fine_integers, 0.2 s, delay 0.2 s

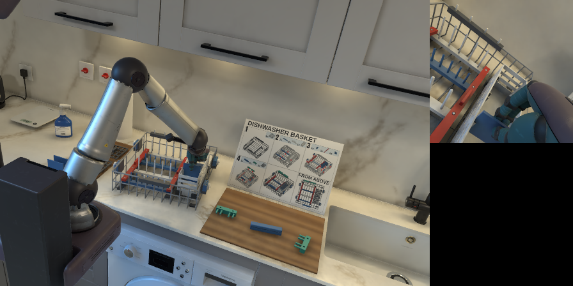R 546 -166 120, 7 7 -100, 98 18 8, 0, tips 14 41 124, 22 54 126, 6 54 125, -10 43 56, -22 42 51. Base. Camera -634 -571 900, 85 23 -47, 33 -94 13
54583,-16629,11991,20026,24024,1516,0,1414,4098,12437,2203,5442,12551,638,5378,12514,-1025,4294,5613,-2212,4155,5056,0,0,0

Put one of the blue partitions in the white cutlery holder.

54501,-16609,9265,20037,24010,1504,0,2240,6990,11031,2031,3975,11883,492,3984,11743,-1057,4240,5577,-2159,4155,5093,-3,-14,0
